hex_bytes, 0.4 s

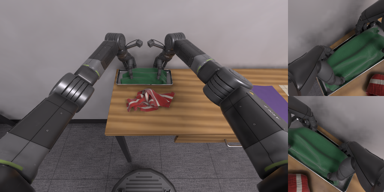R 73 512 559, -17 91 -37, -14 35 93, 72, tips 15 4 125, 21 89 125, 4 92 125, -12 89 121, -27 90 109. L -63 513 559, 17 91 -37, -14 -35 -93, 71, tips 15 -4 124, 21 -90 126, 4 -91 125, -12 -90 122, -27 -91 108. Base. Head 0 50. Camera 1378, 0 79 61, 100 0 0

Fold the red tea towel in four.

81E81273A7037F280A4408008008008008008008077ED80A8008008008008008008227ED7398FC7F080242A80080080080080080080080F803800800800800800800800800800800800
